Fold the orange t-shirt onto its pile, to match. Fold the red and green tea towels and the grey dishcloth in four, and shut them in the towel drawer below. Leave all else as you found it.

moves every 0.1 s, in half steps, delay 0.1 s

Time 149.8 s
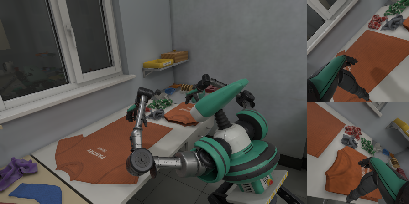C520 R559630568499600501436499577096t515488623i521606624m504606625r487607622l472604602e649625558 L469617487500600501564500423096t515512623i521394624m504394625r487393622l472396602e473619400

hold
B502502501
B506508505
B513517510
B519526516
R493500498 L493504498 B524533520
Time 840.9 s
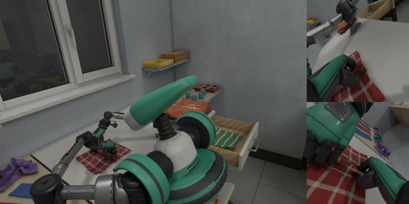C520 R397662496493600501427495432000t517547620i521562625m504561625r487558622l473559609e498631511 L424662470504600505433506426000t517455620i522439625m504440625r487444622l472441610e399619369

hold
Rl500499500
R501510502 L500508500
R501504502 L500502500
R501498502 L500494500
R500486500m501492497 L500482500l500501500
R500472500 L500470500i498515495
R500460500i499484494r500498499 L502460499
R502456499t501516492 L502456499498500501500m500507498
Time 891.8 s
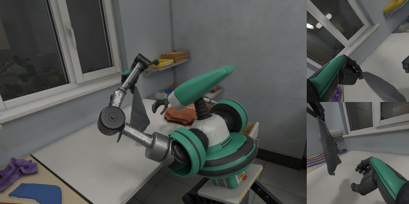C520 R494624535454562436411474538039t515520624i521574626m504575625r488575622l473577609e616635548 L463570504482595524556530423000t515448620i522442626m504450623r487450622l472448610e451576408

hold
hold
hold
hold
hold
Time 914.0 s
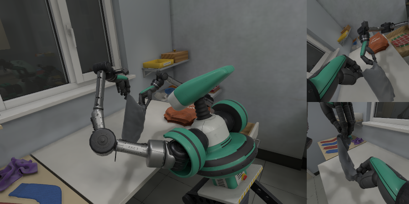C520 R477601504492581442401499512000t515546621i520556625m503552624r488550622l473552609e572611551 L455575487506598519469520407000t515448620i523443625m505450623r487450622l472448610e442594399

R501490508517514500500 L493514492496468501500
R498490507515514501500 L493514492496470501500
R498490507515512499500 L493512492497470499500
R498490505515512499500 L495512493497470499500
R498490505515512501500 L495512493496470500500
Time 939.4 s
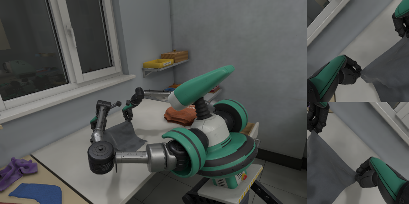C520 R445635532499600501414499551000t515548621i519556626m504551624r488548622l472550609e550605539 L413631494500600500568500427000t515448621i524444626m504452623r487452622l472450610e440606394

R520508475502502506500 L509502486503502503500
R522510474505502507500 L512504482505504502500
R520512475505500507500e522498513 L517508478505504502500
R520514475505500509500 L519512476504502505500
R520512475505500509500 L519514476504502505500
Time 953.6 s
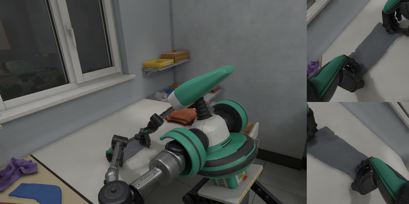C520 R470662498498600502428497570034t515522624i521570625m504571625r488570621l473572609e550611540 L437662461498600503555504416033t515477625i521430625m504429625r487430622l472428609e459618354

Rt501517496i499492499m500496499 L498506501t500499500i500501500m500501500r500498500l500498500
Rt501510498i500494499r500498500l500498500 Lm500499501r500499500l500499500
R502506499t500506498i500495499m500497500r500498500l500497500 L499506498t500499500i500501500m500500501r500502500l500502500
Rt500502500m500497501r500497500l500496500 Lt500493498i500504499m500502500
Rt500499501i500499500m500498501 Lt501490498i500505499m500503500r500503500l500503500
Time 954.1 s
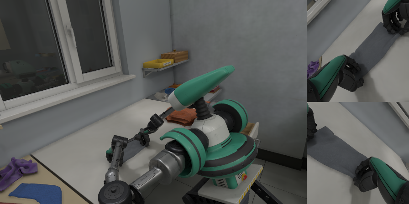C520 R470663498497600503429496570010t516539621i521563624m504566624r488565621l473567609e550612540 L437663461498600503555504416025t515472624i521433625m504432625r487434622l472432609e459618353

Rt500495502i500501501m500500501r500498500l500498500 Lt500493498r500502500l500502500
R502506499t499495502m500500501r500498500l500498500 Lt499508502i500497501m500499501r500496500l500496500
R502508499t499496501 L502508499t499507502i500497501r501500500l501500500
Rt499495501i500502501m500501501r500501500l500501500 Lt500500501i500499501m500500501r500502500l500502500
R500508500t499493502i500503501r500504500l500504500 L500508500t501492499i500503500m500501500
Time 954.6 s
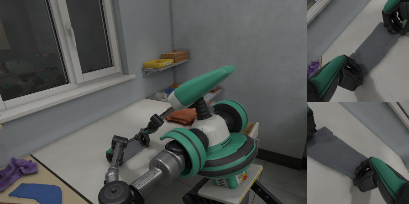C520 R470663498497600503428496570013t515535623i521562624m504564624r488562621l473563609e550612540 L437663461497600504555505417019t515469623i521435625m504434625r488434622l473433609e459618353

Rl500505500 Lt501491498m500502499
Rt500498501r500499500l500499500 Lt501490497i500505499m500503499r500502500l500502500
R502508499t501503499i500499500m500500501r500496500l500496500 L499506498t500494498m500503500r500502500l500502500
R502506499t501509498i500496500m500498500 Lt500494498i500505499m500503500r500502500
R502506499500500500500t501513496i500494498m500497499 L499506498500500500500t500495499i500505499m500502500r500502500l500502500
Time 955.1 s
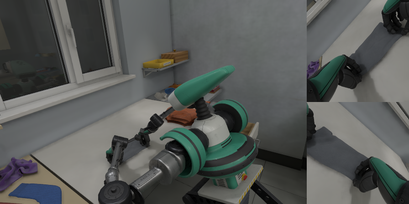C520 R470662498497600503428496570015t515534623i521563624m504564625r488562621l473564609e550612540 L437663461498600504555504416004t516457621i521439624m504438624r487439622l472437609e459618353

Ri500494498r500499500l500499500 Lm500502500r500502500
Rt501508498i500495499m500497500r500498500l500498500 L501506497t501495499i499504499m500502500r500502500l500502500
R500506500500500500500t500504499 L501508497500500500500i499505499m500502500r500502500l500502500
Lt501495498m500502500
R500508500502500499500t500505498i500496499m500498500r500498500l500498500 L499506498500500500500t501494498i500506499m500502500r500502500l500502500
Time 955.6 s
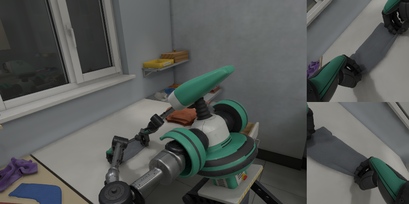C520 R470663498496600503429495570000t516544621i521558624m504560624r488560621l473561609e550612540 L437663461497600505555506416000t516456621i521440624m504441624r487442622l472440609e460618353

Ri500495499m500498500r500498500 L499508498500500500500
R501508497501500502500l500498500 Li500507498
R502508499501500502500t500506498r500499500 L499508498500500500500t501493497m500502499r500501500l501501500
Rm500498500r500499500l499499500 L499508498502500499500
R500506500502500499500 L499508498503500501500
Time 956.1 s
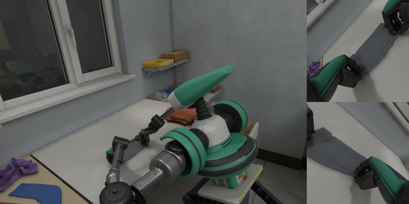C520 R470663498495600504429493570000t516544621i521558624m504558624r488557621l473559609e550612540 L437663461496600506554508416000t516456621i521441624m504442624r487444622l472442609e460618352

Ri499495499r500499500l500499500
R500508500503500501500t501507498r500499500l500499500 L500506500501500502500
Ri500494499r500498500
Ri500494498m500499500l500498500 L499508498
Rt501508497i500493498m500498500
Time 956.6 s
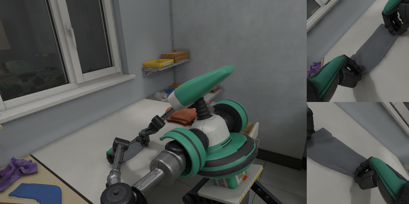C520 R470663497493600506429491570000t516545621i521557625m504557624r488555621l472558609e550611540 L437663461494599508554510417000t516456621i521441624m504442623r487444622l473442609e461618351

R500508500r500499500
hold
Rt501509497l500499500
hold
R500506500i500492498r500499500 L500504500
R500502500m500498499 L500500500
R500496500l500499500 L498494501
R500488500t501510496r500499500 L498486501
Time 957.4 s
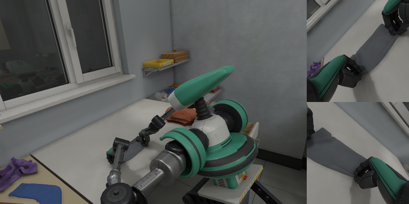C520 R470662497494600506429491570000t516545622i521557625m504555624r488553621l473555609e550611540 L437663461495600508554510417000t516456621i521441624m504442623r487444622l473442609e461618351

R499478503i499491497 L498478501m500501500
R499472503 L498472501
R498474505500498500500 L497472503500498500500
R495474508500496500500 L494472507
R492476512500494500500 L493474509499498498500r500501500
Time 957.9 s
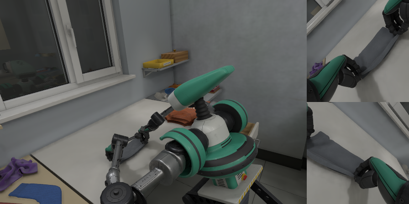C520 R470657498494600506428491569000t516545622i521557625m504555624r488553621l473555609e551609541 L436657461495600508555510417000t516456621i521441624m504443624r487444622l473442609e460617352

R492478512 L493478509499496498500
R491482510500496500500 L493482509
R492486507500496500500 L494486507498498501500
R496492506 L498492505
L499496503
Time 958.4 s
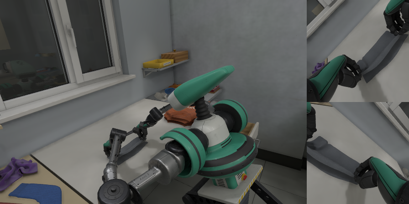C520 R467652501494600506425492566000t516545622i521557625m504555624r488553621l473555609e552608541 L434652463495600507557508418000t516456621i521441624m504443624r487445622l473442609e457617355

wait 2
Li499507498
hold
Lt501493498l500501500
R502502499 Lm500502500
hold
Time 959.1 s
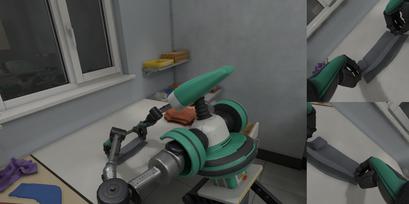C520 R467652501494600506426492566000t516545622i521557625m504555624r488553621l473555609e552608541 L434652463495600507557508418000t516455621i521441625m504443624r487445622l473443609e457617355

Lt501492497
Li500508498r500501500l500501500
Lm500502499
hold
Lt501491497i499508497r500501500l500501500
R500498500 Lm500502499
R497494503500498500500 L499496503
R492490507e502490499 L494490507500498500500i500509497m500503499
R488482513499496498500 L489482511500496500500
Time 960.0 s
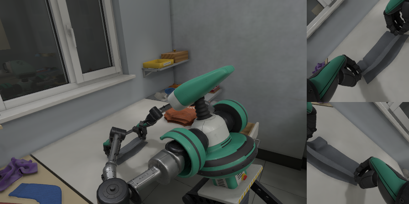C520 R467651502494600506425492566000t516545622i521557625m504555624r488553621l473555609e552607541 L434651464495600507557508418000t515455622i521441625m504444624r487447622l473445609e456617356

R485478517499494498500 L487476516499496498500t501491496
R483472522498494501500m501498500 L484472519499496498500r500501500
R478470526498494501500 L479470523497496499500
R476470526497494499500l500499500 L477470524498496501500
R474472527499494498500m500498499r500499500 L478472526498496501500
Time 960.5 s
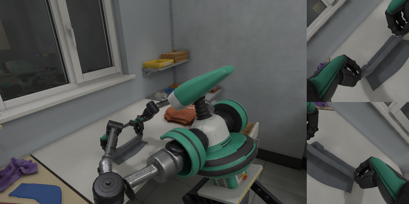C520 R462644507495600504422494562000t516545622i521557625m505554624r488553621l473554609e553605541 L429644469496600505560507420000t516455622i521442625m504444624r487447622l473445609e451615363

R474472527499494498500 L476474526499496498500
R475474529499494498500 L476474526499496498500
R474476532497494499500e496490495 L476476526497496499500
R471478530497494499500 L475478529497496499500
R471480530497496499500 L475480529497496499500
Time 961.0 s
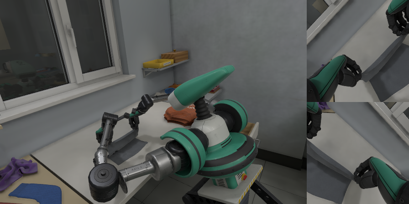C520 R455638515497600502418496557000t516545622i521557625m504554624r488552621l473554609e552603540 L423638476498600503563504422000t516455622i521442625m504444624r487447622l473445609e445613373

R471484530497496497500 L475482529497496499500
R472486528499498496500 L474486527495496498500
R475490525499498496500 L477490524e488484537
R479492519 L481492518497498499500
R486494514499498498500 L487494511
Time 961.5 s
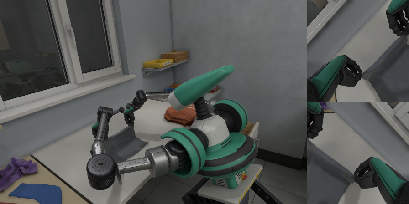C520 R448635521500600500417500556000t516545622i521557625m504554624r488552621l473554609e548603537 L417634482500600500565500424000t516455622i521442625m504444624r487447622l473445609e442610382

R497498503500498500500 L499498503
R507502495501500502500 L506502493
R515504488501500504500 L515504488503500501500
R520506486501500504500 L520506484503500503500
R523508482503500503500 L523508482503500503500
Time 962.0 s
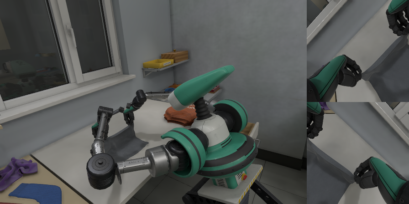C520 R449635520499600501416499555000t516545622i521557625m504554624r488552621l473554609e549604539 L418635481499600501565502424000t516455622i521442625m504444624r487447622l473445609e443611380

R524512480503500503500e518500512 L523512481503500503500
R524516480501500504500e518500512 L523516481503502503500
R525518482501500504500 L523518481503502503500
R523518482501500504500 L523518482503502503500
R523522482503500503500 L523520482504502500500
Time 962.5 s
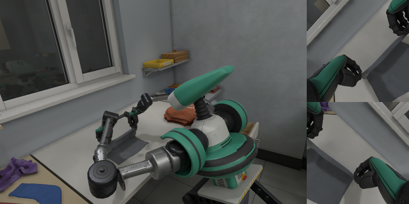C520 R455640516495600503417494555000t516545622i521557625m504554624r488552621l473554609e554605542 L424639477496600504564506424000t516455622i521442625m504444624r487447622l473445609e446613372

R521522483503502503500 L523522482503504501500
R521522483 L521524483503502501500
R520524484501502502500 L520524484503502501500
R520526484501502504500 L518524485503502503500
R518526485503502503500 L518526485503502503500
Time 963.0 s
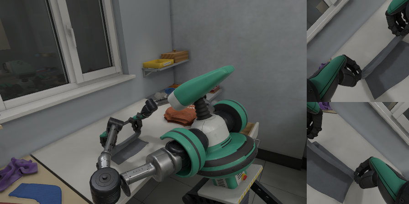C520 R460646512492600505418491556000t516545622i521557625m504554624r488552621l473554609e556607544 L429646472494600507563510423000t516455622i521442625m504444624r487447622l473445609e449615365

R518526486503500503500 L518528485503502503500
R517528487503500503500e508504505 L516528485503502501500
R515528488 L515528488503504501500
R512530491501500504500 L513528491503502503500
R510530492 L512530491503500503500
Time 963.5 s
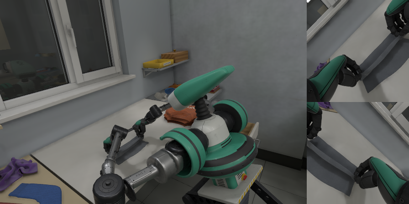C520 R464653508489599507418487556000t516545622i521557625m504554624r488552621l473554609e558609545 L433653469492599510561513422000t516455622i521442625m504444624r487447622l473445609e453617360

R509528495501500502500 L510528494
R508524493 L508526493
R505518496503500501500 L506520493
R503514497 L503514497503500501500
hold
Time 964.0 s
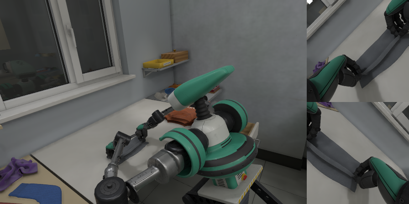C520 R466659508488599509418485556000t516545622i521557625m504554624r488552621l473554609e558612545 L435659468491599512561515422000t516455622i521442625m504444624r487447622l473445609e455617357

hold
R500500500
hold
Lt501492497i499508497
R502498499t500506498i499493498m500499500r499501500l500501500 L502498499t501495498i499506498m500501500
R504498499t499496501i499499499m500503501r499505500l499505500 L504498499t500497499
R505498496t499490502i500502500m500505501r500508500l499508500 L505498496t501500500i500504499m501500500r500498500l500499500
R505498496t499490502r500506500l500506500 Lt500506502i500501500m500498501r500494500l500495500
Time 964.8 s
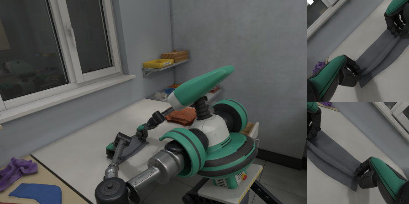C520 R466659507488599509418485556001t515541623i521557625m504557625r487556621l472558609e558613545 L435659468491599512561515422000t515456622i521442625m504444624r487447622l473444609e456617357

R505498496t500489501i500505500m500505500r500506500l500506500 L503498497t500512502i500497500m500495501r500492500
R506498498t500495501i500503500m500503500r500503500l500503500 L503498497t499510502i500497500m500497501l500494500
R506498498t500494500i500506500m500505500r500506500l500506500 L505498496t500510501i500493500m500494500r500492500l500493500
R505498496t500498500i500503500m500503500r500503500l500503500 L505498496t500503500i500498500m500498500r500497500l500496500
R505498496t500495500i500506500m500506500r500506500l500506500 L505498496t500507500i500494500m500493500r500494500l500493500
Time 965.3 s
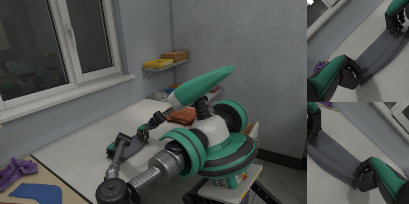C520 R467659506488599509418485556019t515530624i521564625m504563625r487564621l472566609e558613546 L436659467491599512561515422017t515469624i521437625m504438625r487436622l473435609e457617356

R505498496 L505500496t500505500r500496500
Ri500503500l500503500
Rt500498500 L502498499
R502496499 L502496499t500501500i500499500r500499500l500499500
R501492497500498500500t500498500i500502500m500501500r500502500l500502500 L502492499497502499500t500502500i500498500m500498500r500498500l500498500
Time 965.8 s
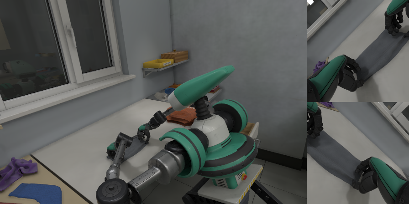C520 R468659506488599509418485556026t515526624i521567625m504568625r487568621l473570609e559612546 L437659466491599512561515422026t515474624i521433625m504432625r487432622l473430609e457617355

R503486497497496499500 L502486499497504499500
R502484499497494499500t500497500i500503500m500503500r500503500l500503500 L502482499497506499500t500503500i500497500m500498500r500497500l500497500
R500480500499492496500e510486505 L502480499497510499500m500498500
R498476501499488496500t500497500i500502500m500503500r500502500l500502500e510484503 L500478500497512497500t500503500i500498500m500498500r500498500l500497500
R496474501499484496500i500502500m500502500r500502500l500502500e512486504 L498476501497516497500i500498500m500497500r500498500
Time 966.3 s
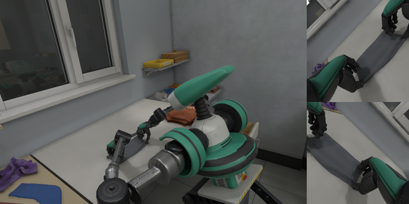C520 R468654505490599507415488550033t515523624i521571625m504571625r487571621l473573609e560610546 L437654466493599510556512418033t515477624i521429625m504429625r487429622l473427609e457617356

R495478504497482497500t500497500i500503500m500502500r500503500l500503500 L499476503497518497500t500503500i500498500r500498500l500498500
R493480505497482497500m500502500 L499478503497518497500i500497500m500498500r500497500l500498500
R491482505499484496500t500498500i500502500m500502500r500502500l500502500 L499482503497518497500t500502500m500498500l500498500
R493486505499486496500 L499486503497514499500
R494488502499488498500 L501490502498510501500
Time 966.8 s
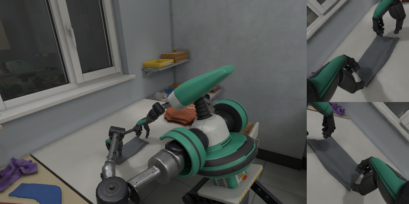C520 R467650506492600504408492537039t514520624i521574625m504574625r487575621l473576609e563609547 L437649467497600508543509410039t515480624i521426625m504426626r487425622l473424609e456616357

L501494502498506501500
hold
R500500500
hold
Rt501499500i500501500m500501500r500501500l500501500 Lt500501500i500499500m500499500r500499500l500499500
R499498503500496500500 L502498499500504500500
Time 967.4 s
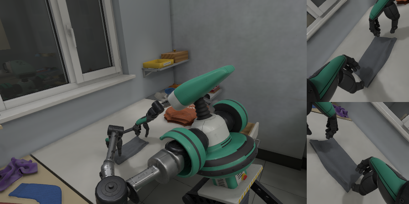C520 R466649507492600503407492535039t515520624i521574625m504574625r487575621l473577609e563609547 L437649467496600507540508409040t515480624i521426625m504425626r487425622l473424609e455616357

R496496506500490500500t500497500i500502500m500502500r500502500l500502500 L502496499499508498500t500503500i500498500m500498500r500498500l500498500
R491494510499484498500t500498500 L501496502499514498500
R487494511499478498500t500497500i500502500m500503500r500502500l500503500 L503494503500520500500t501503500i500498500m500498500r500498500l500497500
R483494513499472498500i500502500r500502500 L504494505498526501500i500498500m500498500r500498500
R479492512500470500500t500497500i500502500m500502500r500502500l500502500 L507494506498528501500t500502500i500498500m500498500r500498500l500497500
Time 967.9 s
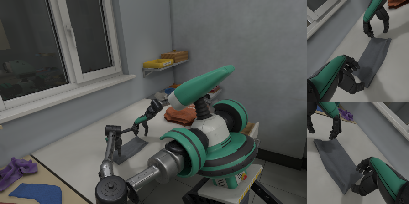C520 R464648509494600502402493519046t515517624i521577625m504578625r487578621l473580610e564610548 L438648467498600507527507404046t515484624i521423625m504423626r487423622l472420610e455616358

R476492511500470500500t500497500i500503500m500502500r500503500l500502500 L508494510498528501500t500503500i500497500m500497500r500497500l500497500
R476494509497468499500m500502500l500502500e493504498 L510496509498530501500
R477496507497468499500t500497500i500503500m500503500r500503500l500503500e490504497 L510496509498530501500t500504500i500496500m500497500r500496500l500497500
R476496505500468500500 L512498510498530501500t500502500i500498500r500498500
R475496503500470500500t500496500i500504500m500504500r500504500l500503500 L512498510498530501500t500503500i500497500m500497500r500496500l500497500
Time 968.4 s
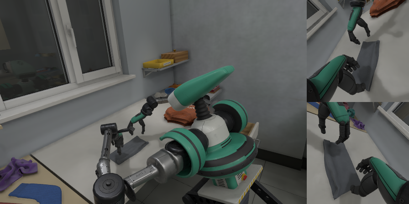C520 R457647511495600500401495491053t515513624i521581625m504581625r487581621l473584610e562612547 L440647470498600506500506400054t515488624i521419625m504419626r487418622l472416610e452616362

R475498503499470498500t500498500i500502500m500502500r500502500 L512500510498530501500r500498500
R473500502499468498500t500496500i500504500m500503500r500504500l500503500 L514500514498530501500t500504500i500496500m500496500r500497500l500497500
R470500499499466498500t500498500i500502500r500502500 L515500518499530503500t500502500i500498500m500498500l500499500
R464502495499466496500t500496500i500503500m500504500r500503500l500502500 L517502521500532504500t500504500i500497500m500497500r500497500l500497500e482494531
R460502492499466496500t500498500m500502500 L516502524500534504500t500502500l500499500e481490533
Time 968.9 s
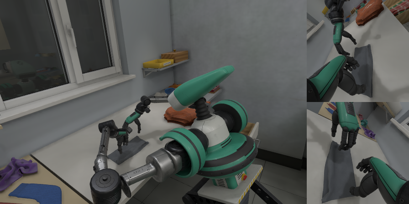C520 R450647511498600498407497463061t515509624i521585625m504585625r487586621l473588609e553615543 L444647474498600505473504404061t515491624i521415625m504415626r487415622l472412610e448616368

R462504489499466496500t500497500i500503500m500503500r500503500l500503499 L516502526500534504500t500504500i500496500m500496500r500496500l501498500
R463506488497466499500 L517506528500532504500t500502500i500498500m500498500r500498500l500499500
R465504486500470500500t500496500i500504500m500504500r500504500l500503499 L517506528500530504500t500504500i500497500m500497500r500497500l500497499
R468506482500474500500t500498500i500502500m500502500r500502500 L517508528499528503500t500502500
R472510478501478497500t500497500i500502500m500502500r500502500l499503499 L517510528499526503500t500503500i500497500m500497500r500497500l500497499
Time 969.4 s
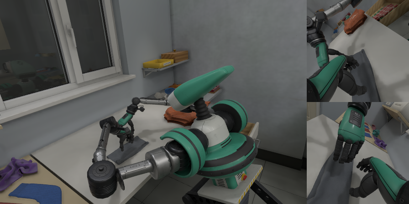C520 R440648507501600497421499439070t515504624i521589625m504589625r487590621l473591609e539617532 L448649481495600505447502415070t515496624i521411625m504411626r487410622l472408608e443614378

R474516478501480497500i500502500m500502500r500502500l499502499e463490454 L516514530501524502500
R478520476502484499500e470486462 L515518528500520500500
R484524480503488501500e478490472 L512524525500516500500
R492530486e491498488 L508530516500510500500
R499534492500498500500e500502500 L506532504
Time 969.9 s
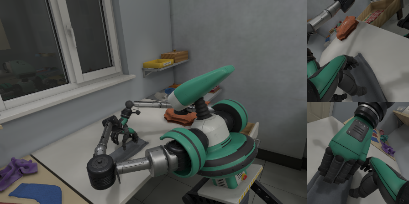C520 R436654502503600498430500429073t515503624i521591625m504591625r487592621l473589609e532615523 L451654488496600505433501426073t515497624i521409625m504409626r487408622l472407608e440615386

R506532493e506506510 L506530498
R509524495 L508524493
R510516494 L510518492
R509512495 L508512493
hold
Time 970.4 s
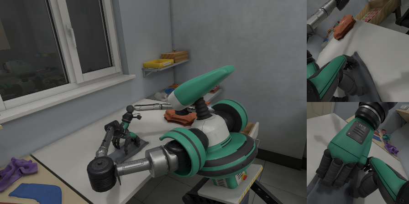C520 R437660501503600498430500429073t515503624i521591625m504591625r487592621l473589609e534617526 L453660486496600505433501426073t515497624i521409625m504409626r487408622l472407608e441617385

hold
hold
hold
hold
L502500499
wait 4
L500500500
R502502499 L500504500
R502506499 L500506500
R500508500 L500508500
